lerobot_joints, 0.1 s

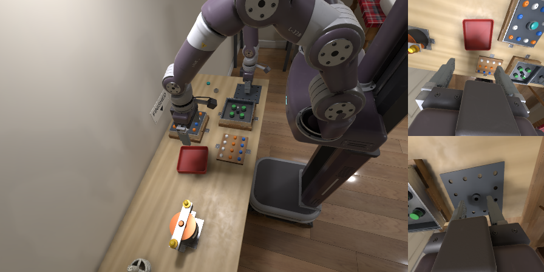R joints 12 35 46 105 -5 -5 -7, 320 -241 46, 0 1 -100, 0 -100 -1, 50. L joints 7 23 22 95 0 40 -7, 457 237 244, 0 0 -100, 0 -100 0, 94. Torso joints 797. Base. Camera 226 624 800, 26 -54 -80, -95 -27 -12
{"right_j1.pos": 11.7, "right_j2.pos": 34.9, "right_j3.pos": 45.5, "right_j4.pos": 104.8, "right_j5.pos": -5.2, "right_j6.pos": -5.2, "right_j7.pos": -6.5, "right_grip.pos": 53, "left_j1.pos": 7.0, "left_j2.pos": 22.8, "left_j3.pos": 22.2, "left_j4.pos": 95.3, "left_j5.pos": 0.1, "left_j6.pos": 39.6, "left_j7.pos": -7.1, "left_grip.pos": 100, "t1.pos": 797.5, "forward.pos": 0.0, "left.pos": 0.0, "turn_left.pos": 0.0}

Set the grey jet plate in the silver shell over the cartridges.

{"right_j1.pos": 11.8, "right_j2.pos": 36.9, "right_j3.pos": 46.5, "right_j4.pos": 102.5, "right_j5.pos": -0.4, "right_j6.pos": -6.3, "right_j7.pos": -11.0, "right_grip.pos": 53, "left_j1.pos": 7.0, "left_j2.pos": 23.4, "left_j3.pos": 21.9, "left_j4.pos": 95.6, "left_j5.pos": 0.0, "left_j6.pos": 39.2, "left_j7.pos": -7.1, "left_grip.pos": 100, "t1.pos": 800.7, "forward.pos": -0.2, "left.pos": 0.1, "turn_left.pos": 0.0}
